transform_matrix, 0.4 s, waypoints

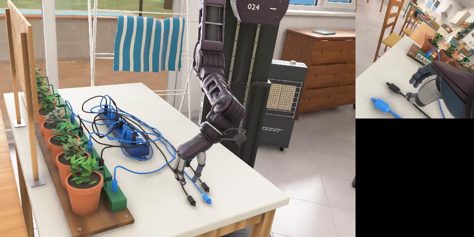R 528 -201 52, 13 -1 -99, 38 -92 6, 18, tips 12 24 104, 20 55 105, 6 55 106, -8 34 55, -18 33 50. Base. Camera 1260 -260 536, -92 2 -40, -2 100 9
matrix: 0.917 0.376 0.131 0.528 0.381 -0.925 -0.011 -0.201 0.117 0.060 -0.991 0.052; gripper: 0.018; thumb: 0.012 0.024 0.104; index: 0.020 0.055 0.105; middle: 0.006 0.055 0.106; ring: -0.008 0.034 0.055; little: -0.018 0.033 0.050
base: 0.000 0.000 0.000

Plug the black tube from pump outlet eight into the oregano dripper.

matrix: 0.917 0.376 0.130 0.554 0.381 -0.925 -0.011 -0.190 0.116 0.060 -0.991 0.022; thumb: 0.013 0.025 0.104; index: 0.020 0.055 0.106; little: -0.017 0.032 0.050
